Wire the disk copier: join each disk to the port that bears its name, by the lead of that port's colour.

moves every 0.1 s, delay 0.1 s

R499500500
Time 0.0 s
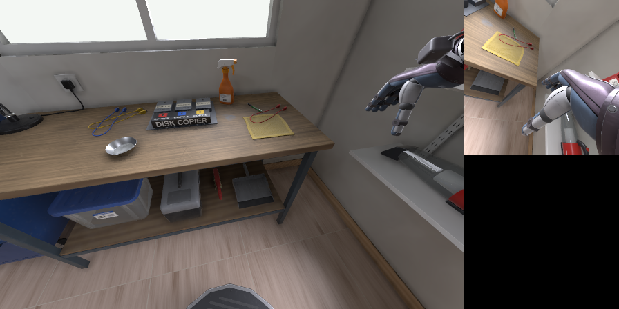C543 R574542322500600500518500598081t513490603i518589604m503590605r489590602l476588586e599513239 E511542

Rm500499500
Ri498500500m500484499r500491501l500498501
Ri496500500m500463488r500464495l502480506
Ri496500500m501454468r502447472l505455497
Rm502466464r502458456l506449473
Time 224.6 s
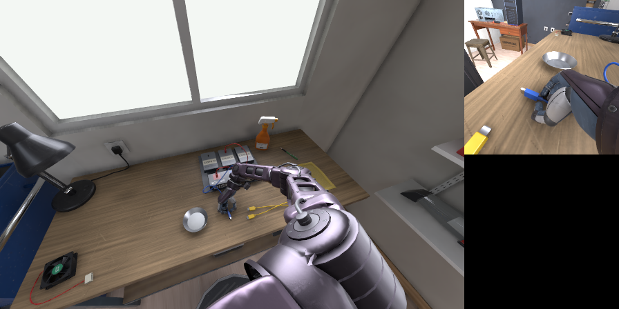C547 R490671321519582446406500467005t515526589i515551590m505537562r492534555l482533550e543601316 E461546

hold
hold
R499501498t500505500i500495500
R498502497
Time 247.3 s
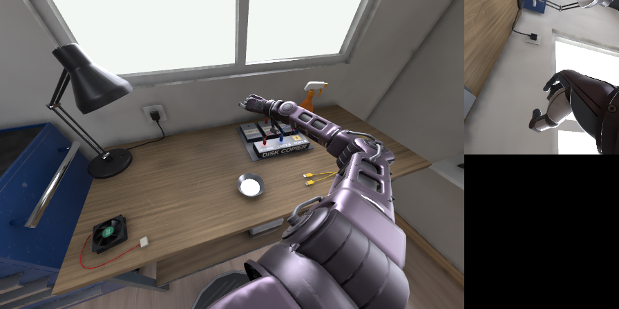C547 R512587407480541589405469493026t513513591i513566592m505537562r492534555l482533550e575571313 E461546

hold
hold
hold
hold
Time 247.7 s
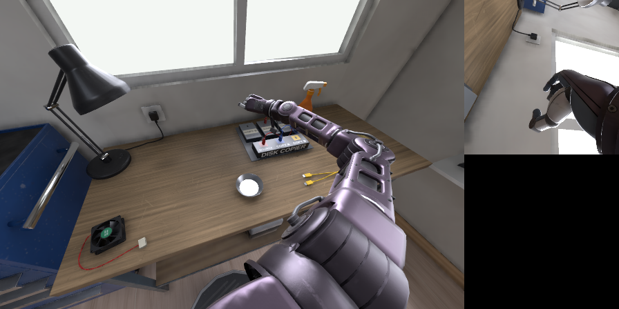C547 R511587406480541589405469493026t513513591i513566592m505537562r492534555l482533550e575571312 E461546

hold
R506500493496500499500
R512501486492501499500e513482492
R516500483490501499500e515478490
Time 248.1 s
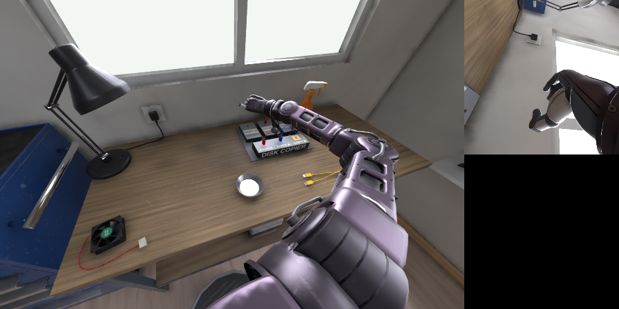C547 R514588404481546587405469495026t513513591i513566592m505537562r492534555l482533550e577567311 E461546

R514501484490501498500e513483489
R512501485489501498500
R512501486489502498500
R513501486489502498500
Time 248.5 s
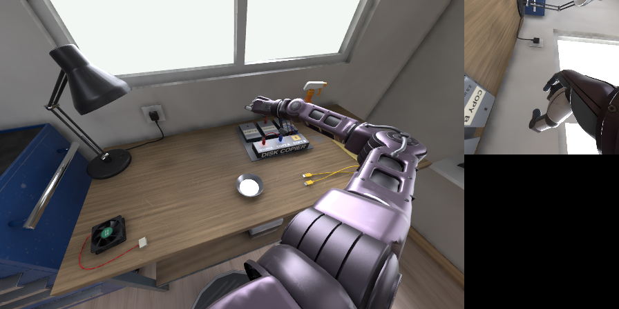C547 R519589398483558579404471501026t513513591i513566592m505537562r492534555l482533550e582562307 E461546

R514501487489502498500
R517500484485503497500
R523500478478505496500
R529500473472509495500
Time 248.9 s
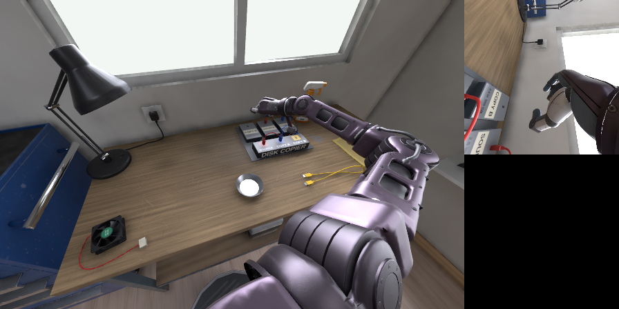C547 R527590391489574566403476510026t513513591i513566592m505537562r492534555l482533550e585564303 E461546

R530499473471511494500
R530499473471513494500
R529499473472515495500
R531499471473517497500
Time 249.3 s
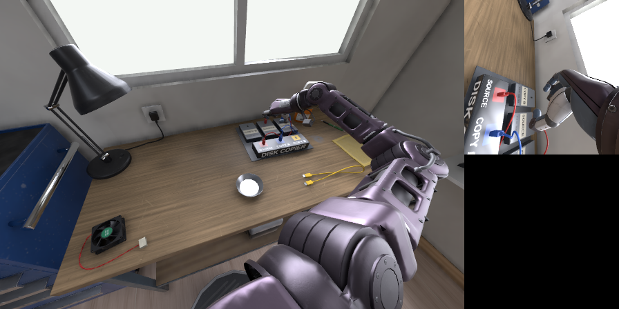C547 R540590380504594534406492533026t513513591i513566592m505537562r492533555l482533550e586564301 E461546

R532499470474519498500
R535500468476521501500
R537503466479523503500e512503479
R539506464482524507500e517499469
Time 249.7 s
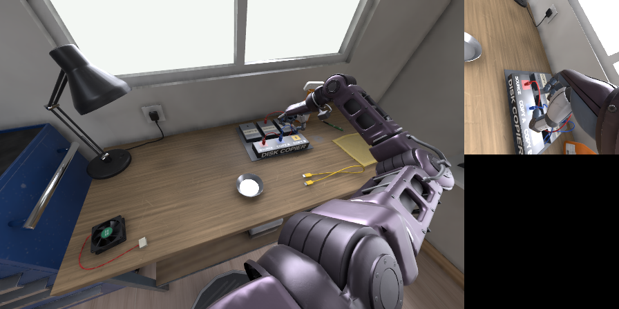C547 R554591367508600500419506559026t513513591i513566592m505537562r492533555l482533550e589567295 E461546

R540511463485524510500e518503461
R540517463488524514500e516511455
R539526465490523517500
R536534468492522519500
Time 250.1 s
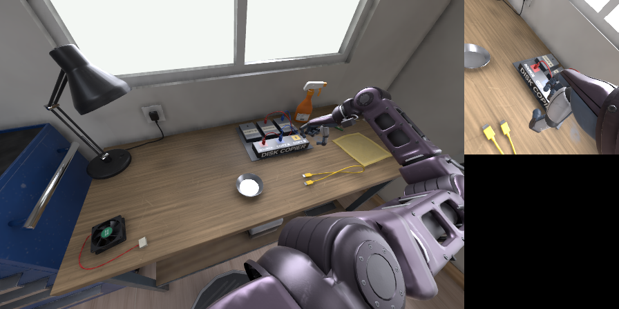C547 R570598352487598483441506581026t513513591i513566592m505537562r492533555l482533550e596570278 E461546

R532541471494519519500
R526544475496516518500
R520543479496512515500e495523475
R512537484497509511500e496515483
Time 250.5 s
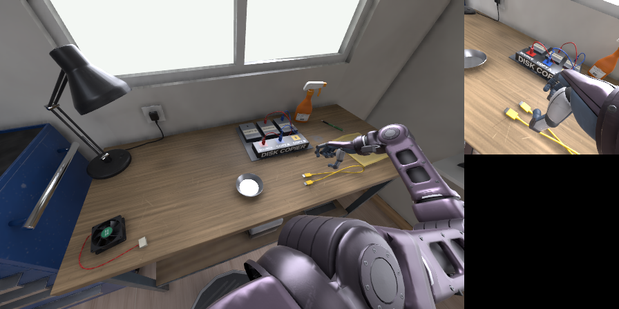C547 R580614342460590482460500592026t513513591i513566592m505537562r492533555l482533550e595582265 E461546

R504529490e497509490
R498519495499502502500
hold
hold
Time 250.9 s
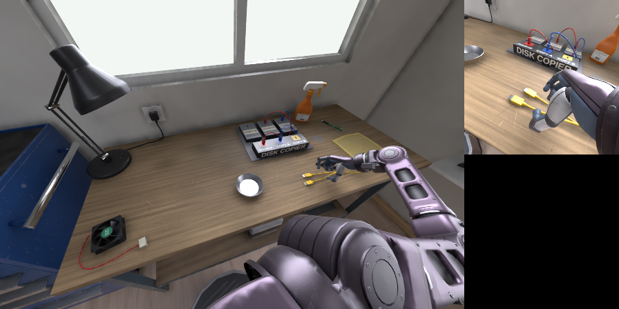C547 R581622339454587483465500594026t513513591i513566592m505537562r492533555l482533550e594585262 E461546

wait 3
R498500500
R497501500t501505500i501494500
R492506497500500501500t501508500i501496499
R487512495499501503500t501512497i502488496m500500498r500501498l501500498
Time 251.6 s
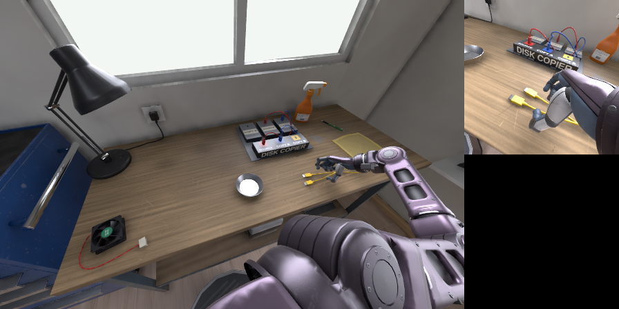C547 R581623339454587483465500594022t513515591i514563592m505537562r492533555l482533550e594585261 E461546

R483518493499502504500t501506500i500495500m500500501r499500500l501500500
R483520494499501503500t500499500i500497501m500500501r500500501
R488519496499501502500t500498501i500500502r500500501
R493515498t500500501
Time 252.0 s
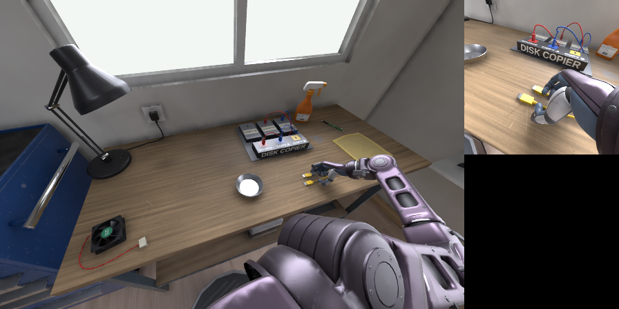C547 R575630337450585482466500594012t514522590i514557591m505537562r492534555l482533550e592590259 E461546

R497509499t500504499i500495499m500500499l500500499
Rt502514494i502487495m500500498r500500498l500500498
Rt502521489i503482491m500500497l500500498
R499507498t500496501i499505503m500500501r500500501l500500501
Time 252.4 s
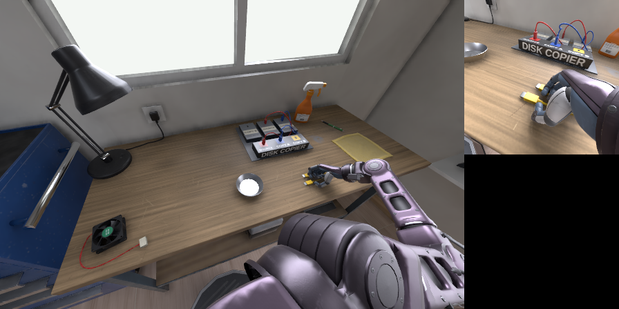C547 R574631338449584484467498594000t515531587i516548587m505537561r492534554l482533549e592591259 E461546

Rt499489505i497513507
Ri496515508
Ri496514507
Ri496512505
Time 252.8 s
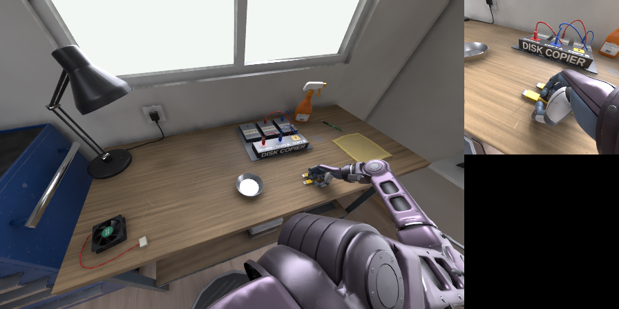C547 R574631338449584484467498594007t514524590i516552590m505537562r492534556l482533550e591591260 E461546

Ri496511504
Ri496511505
hold
Rt500502500i497507504
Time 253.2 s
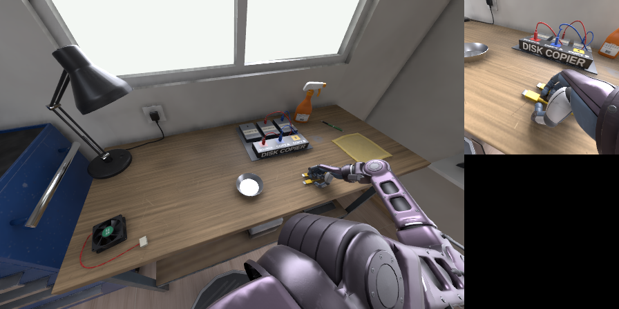C547 R574631338449584484467498594010t514523590i515555591m505537562r492534556l482533550e591591260 E461546

R500508500t500505500i500499502
R500508499i500497501
R500508498i500497501
Rt500502500i500497501
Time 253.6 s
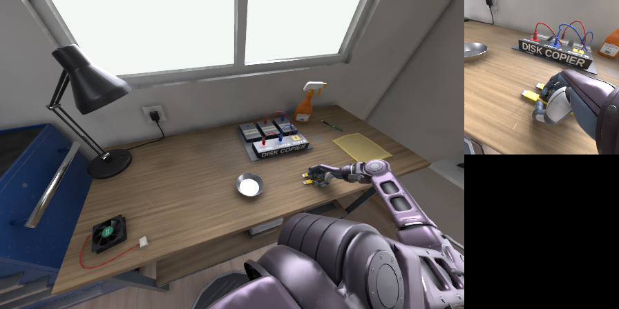C547 R574631337449584484467497594004t514528590i516552590m505537562r492534556l482533550e591591259 E461546

hold
Rt500498500i499501501
Rt500501499i499498500m500500499r500500499l500500499
Rt501504498i500496499m500500497r500500497l500500498
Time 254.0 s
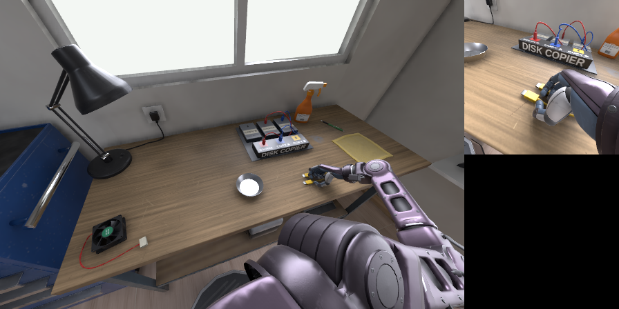C547 R574631337449584484467498594003t514528590i516551590m505537562r492534556l482533550e591591259 E461546

Rt501505498i500495499l501500498
Rm500500497r500500497l501500498
Rm500500497l501500498
Ri500496500r500500498l500500498
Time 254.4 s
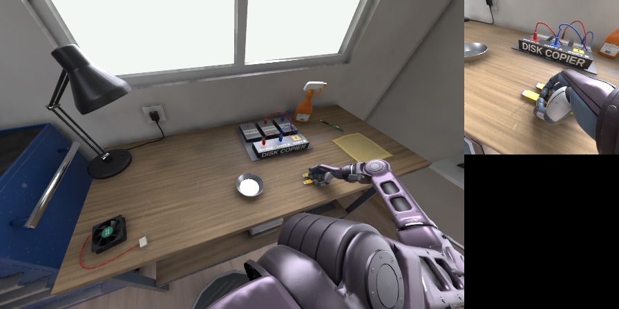C547 R574631337449584484467498594000t515533588i516549589m505537558r492534552l483533547e592591259 E461546

Rt500501499m500500497r500500498l500500498
Rt500502500i500498501r500500498l500500498
Rt500502500i500499502m500500498r500500498
Rt500502500m500500498r500500498l500500498
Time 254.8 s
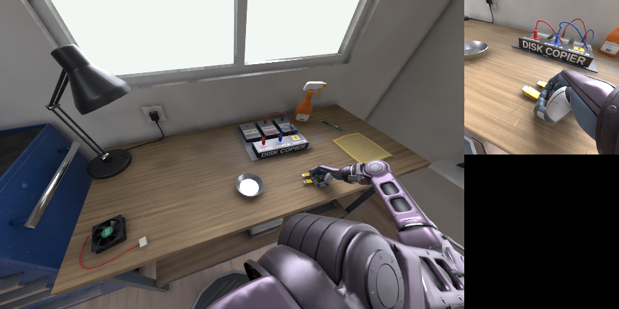C547 R574632337449584483467499594000t515533589i517543587m505537555r492534550l482533545e591591259 E461546

Rt500503499r500501498
Rm500501498l500501499
Rt500504499i499500503l500501499
Ri499500502r499501499
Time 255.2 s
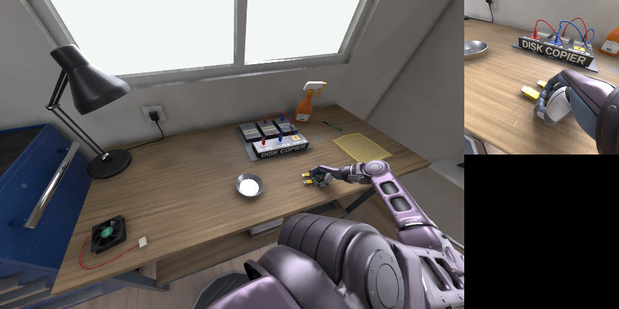C547 R574632337449584483467499594000t515533589i517543587m505537553r492534548l482534543e591591259 E461546

hold
hold
Ri500499502r500501500l500501500
hold
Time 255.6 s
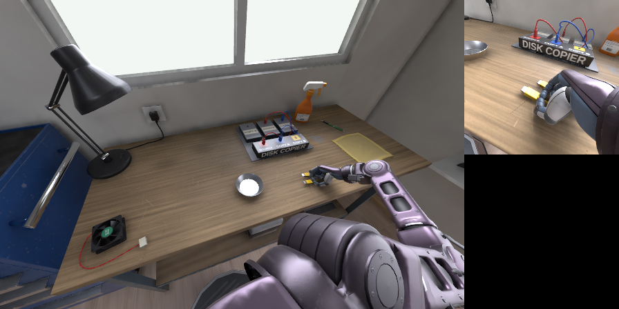C547 R574632337449584483467499594000t515533589i517543587m505538552r491535547l482535543e591591259 E461546

hold
hold
R499496497
R500489495t500500499i499504504m500500502r500500501l500499501
R502487491t498488502i498514504m500500505r500498503l501499503
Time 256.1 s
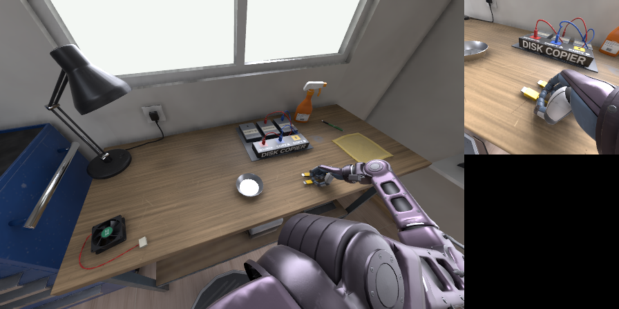C547 R574630335449584482467500594000t515534589i516544590m505538553r492536548l482535543e592590257 E461546

R504489489t497480502i497523502m500499509r500499504l500499504
R503493492t498480501i497520500r500499506l501498505
Rt499487500
Rt500494499m500500502r500499504
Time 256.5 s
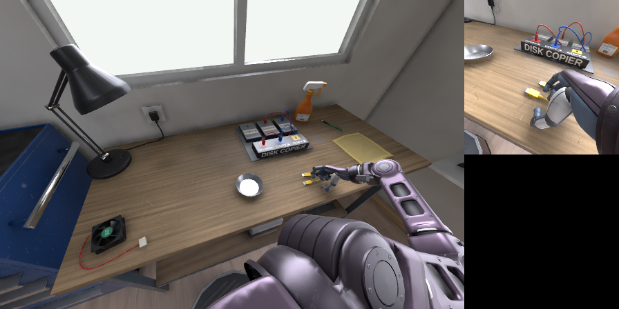C547 R576627333449584482467500594027t512512591i513567591m505536562r492534554l482533549e592589255 E461546

Rr500500502l500500501
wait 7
R498500500
hold
hold
hold
R498506499501502498500
R496511498501503496500
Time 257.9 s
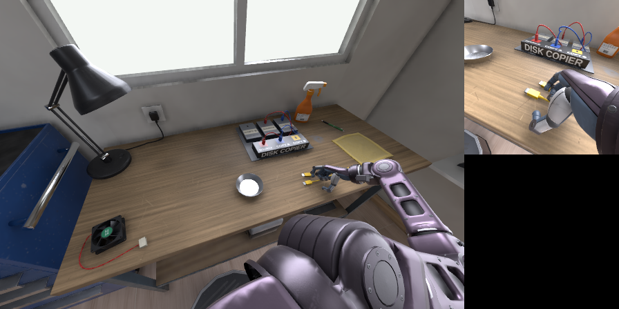C547 R576628333450585482467500594030t513510591i513568591m505536563r492534556l482533550e592589254 E461546

R496513498501503496500
R497511499
R498507500
hold
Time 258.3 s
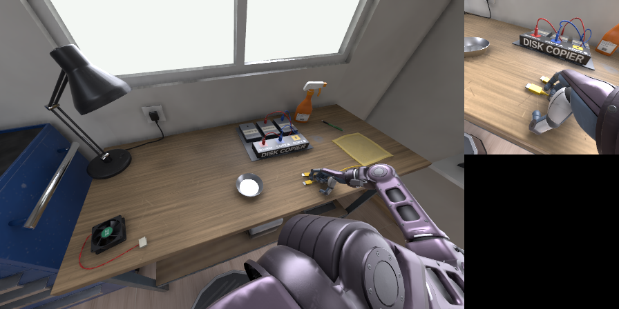C547 R575632332452587486470499595029t513510591i513568591m505536563r492534556l482533550e591591253 E461546

hold
hold
hold
Ri500501501
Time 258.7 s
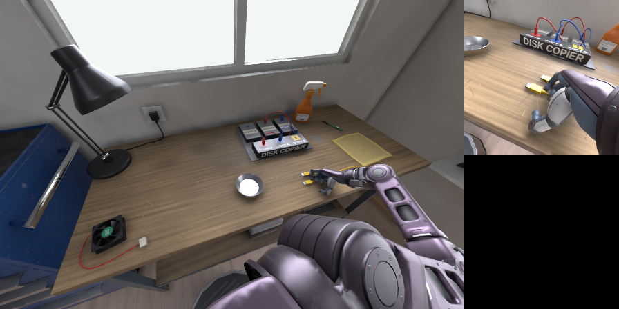C547 R575632332452587485470500595029t514510591i513568591m505536563r492534556l482533550e591591253 E461546

hold
hold
Rt499504500i500494501
R498502500t500512500i501488501
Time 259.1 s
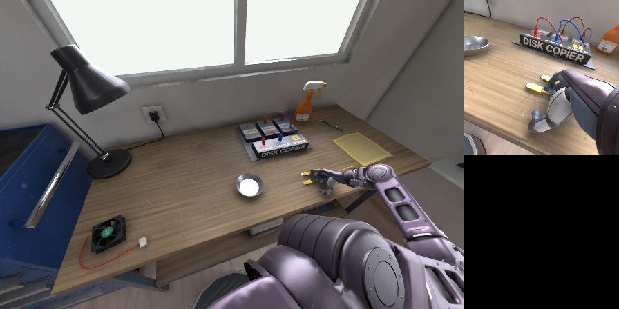C547 R575632333453587485470500595029t514510591i513568591m505536563r492534556l482533550e591591253 E461546

R498502500
R499501501t501510500i501495500
R498501501i500496500
R498501502t500502499i501494498m500500499r500500499
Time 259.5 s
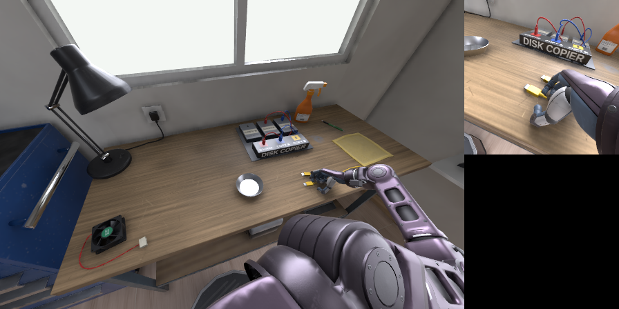C547 R575632332452587485470500595012t515522591i514557591m505536563r492534556l482533550e591591253 E461546

R498501502t500510495i503482491m500500498r500500498l500501498
R498500502t502522488i506476484m500500497r500500497l501500498
R498500502t502521489i502483489m500500497l501500498
R498499502t499493503i497514508m500500502r500500502l500500502
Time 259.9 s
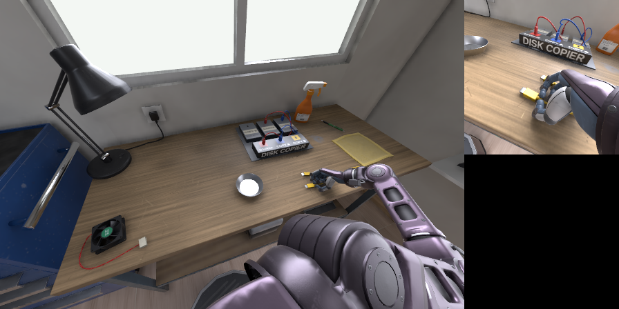C547 R575632333452587485470500595000t515532586i518541584m505537560r492534553l482533548e591591253 E461546

Rr500500502l500500502
Rt499492504m500500502
Ri499506502r500500501
hold
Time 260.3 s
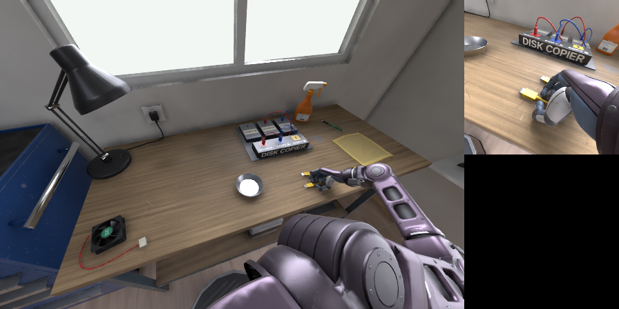C547 R575632334452587485470500595007t514526590i515554591m505536562r492534555l482533550e591591254 E461546

Ri499501500
R499500501t500498500
hold
hold
Rt500499501
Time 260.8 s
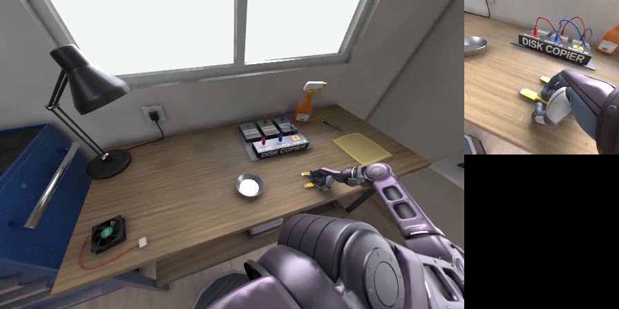C547 R575632334452587485470500595009t515524591i514555592m505536562r492534556l482533550e591591254 E461546

hold
Rt500500501
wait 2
R497501500t500504500i501495500
R496501499
R496501499t500504500i501495500
Ri500495500
R498501500i500495500
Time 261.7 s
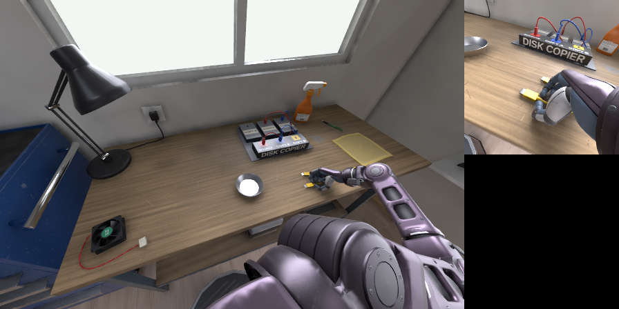C547 R574632334452587485470500595003t515528590i515550592m505536562r492534556l482533550e591591254 E461546

Rt499501500i500495500
Rt499496500i500495500
Rt499501499i500498499
Rt500504498i501497498m500500499r500500498l500500499
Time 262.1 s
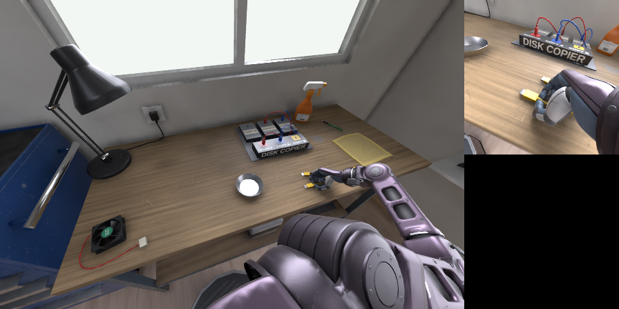C547 R574632334452587485470500595000t515527590i516544592m506536562r492534556l482533550e591591254 E461546

Rt500507498i501496497m500500497l500500498
Rr500500497l501500498
Rm500500497l501500498
Rt500506498i501495497m500500497r500500498l501500498
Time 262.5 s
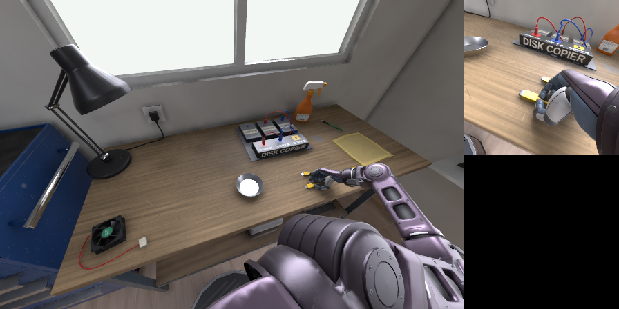C547 R574632334452587485470500595000t515529590i516544591m506536559r492534553l483533547e591591254 E461546

R498493501t501509496i502492495r500500498l500500498
R498480501t501510496i502491495m500500497r500500498l500500498
R499466504506500500500t501509496i502492495r500500498l500500498
R499458509515501500500t500506498i501494497m500500498r500500498
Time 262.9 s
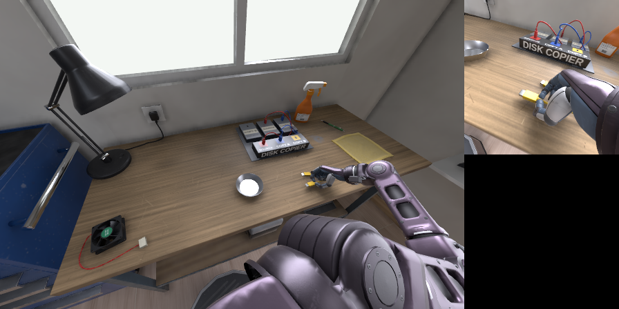C547 R574625334452587487470498595000t515530590i516544592m506537555r492534550l482533545e592589253 E461546

R499458513522502499500t500505498i501495498m500501498r500501498l500501499
R498462514525504498500t500506497i501494497l500501499e486523493
R498469515526505495500t501508497i502493496r500501499
R498474515525506493500t501509496i502492495r499501499l500501499
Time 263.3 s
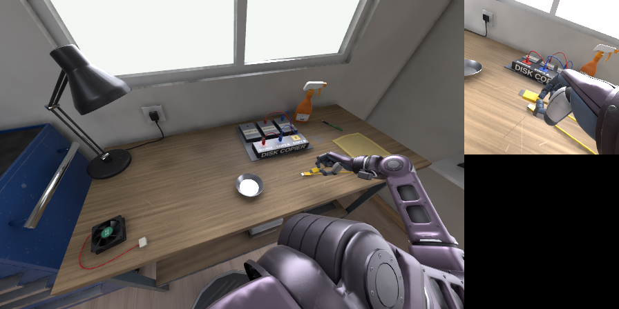C547 R574611340455588517474469591000t514530591i517544592m506537553r492534548l482534544e588596249 E461546

R497478517523506490500t501510495i501491494m500500499
R497481518522507488500t502511494i500490493r500501499
R496485520520508486500t502510495i502491495r500501499
R496489521518509484500t501506497i501494497
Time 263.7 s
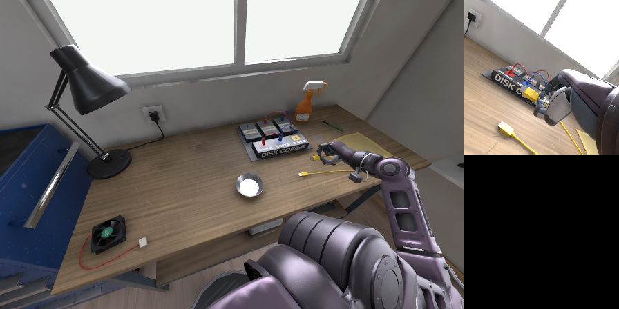C547 R574603348472584547475446581000t514530591i516543592m506537553r492536547l482535543e584602249 E461546

R496492523516510482500i501495497
R496494524513511480500
R495495524510511479500m500500501
R495497525508512478500
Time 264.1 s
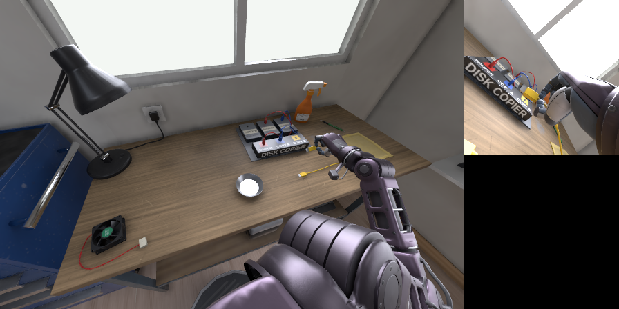C547 R574600358501577564470439574000t514530591i516543592m506537553r492536547l482535543e580606253 E461546

R495498526505512477500
R496499527501512476500i501494497
R496500528498512476500t502507496i502493496
R497501529495513476500t501506497i501494497
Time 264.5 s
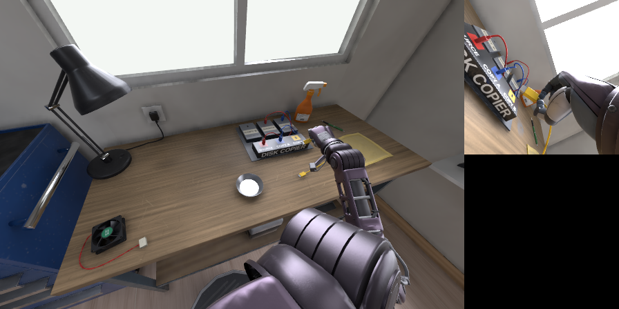C547 R573600369534569564464447577000t514530591i517543592m506537553r492536547l482535543e574612265 E461546

R497501529493512477500t501507497i500493496m500500499
R497501531490511478500t502509496i499493495
R497502533488511480500t502510495i501492494
R497503536486511481500t502511495i502491494
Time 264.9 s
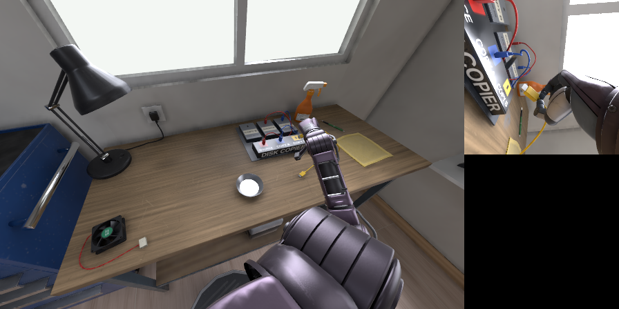C547 R573601381563562548464468588000t514531591i516543592m506537552r492536547l482535543e570610283 E461546

R497506536484510482500t502512494i502490493
R497512535484508484500
R499517527487506489500
R499520514493503494500
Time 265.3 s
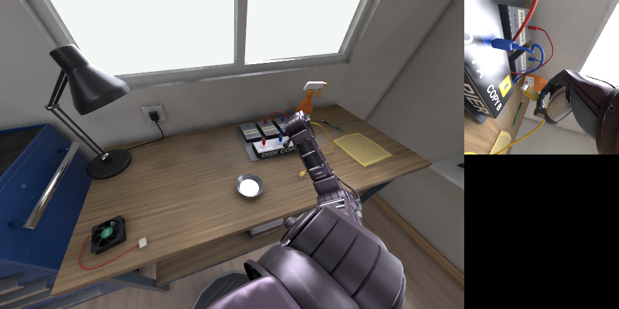C547 R573605394580554527471494596000t514531591i516543592m506537552r492536547l482535543e567602300 E461546

R499517504
Rt502510495i502491494
Rt501507497i501494496
R499500499t501506497
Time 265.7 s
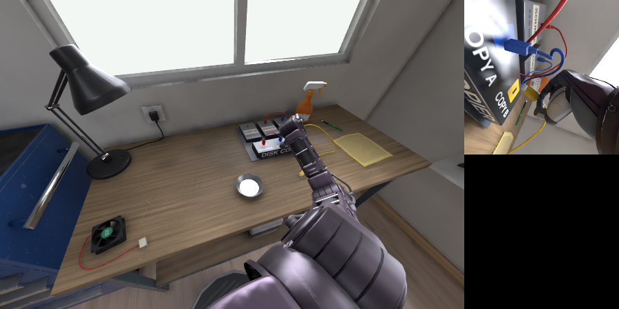C547 R573609395581553526472496596000t514531591i516543592m506537552r492536547l482535543e565603300 E461546

R499500499m500500501
hold
hold
R499499499499500500500
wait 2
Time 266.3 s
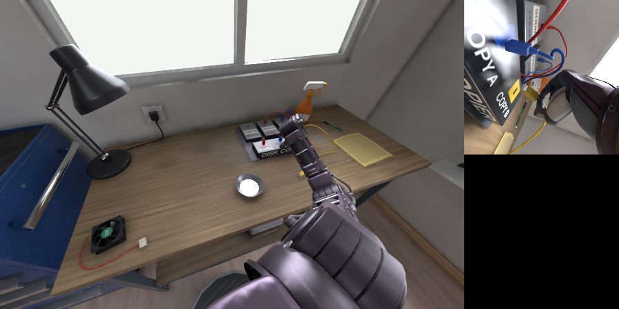C547 R573609395581553526472497596000t514531591i516543592m506537553r492536547l482535543e565602300 E461546

hold
hold
hold
R500499499
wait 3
R500500500500499498500
R502501500500498495500
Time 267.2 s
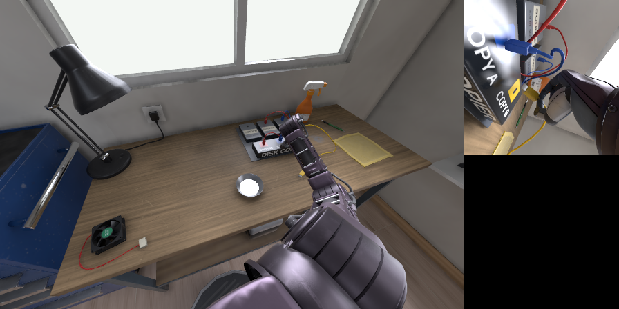C547 R573609395581553526471497596000t514531591i516543592m506537553r492536547l482535543e566602300 E461546

R503502500499496493500
R504502501499495492500
R504502501499495492500
R504502501499496492500
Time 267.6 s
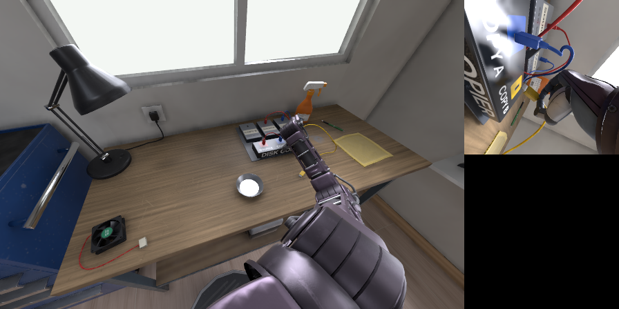C547 R575610395584545529466501594000t514531591i516543592m506537553r492536547l482535543e567602299 E461546

R502502500499497494500
R501501500500498496500
R500500500500499498500
hold
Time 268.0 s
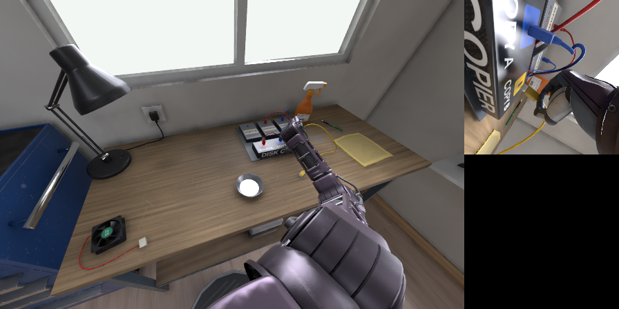C547 R576610396586539532463504593000t514531591i516543592m506537553r492536547l482535543e569601298 E461546

hold
hold
R500499499
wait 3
R499500499502502500500
R500500499503505500500
R500501499503505501500
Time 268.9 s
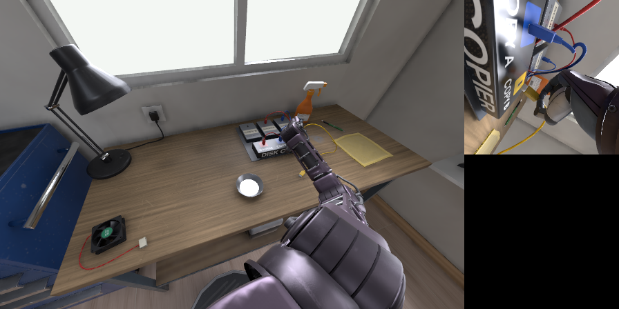C547 R576610396587539531465503594000t514531591i516543592m506537553r492536547l482535543e568602298 E461546

R500501499502504501500
R500502499
R499503499
R498503499
